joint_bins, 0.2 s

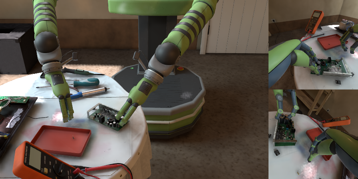R joints 40 86 61 56 -84 36 -11, 836 -323 28, 2 0 -100, 91 42 2, 14, tips 15 27 146, 23 56 143, 6 56 144. L joints 1 101 49 31 -58 27 17, 842 -127 37, -11 -49 -87, -98 21 1, 27, tips 15 -19 147, 24 -58 144, 7 -64 142. Torso joints 378. Camera 1600 -34 604, -85 -6 -52, -6 100 -2

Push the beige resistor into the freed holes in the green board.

141 119 125 156 113 123 149 30 128 128 128 128 128 128 128 128 128 128 128 128 127 128 128 127 26 128 128 128 128 128 128 128 128 128 128
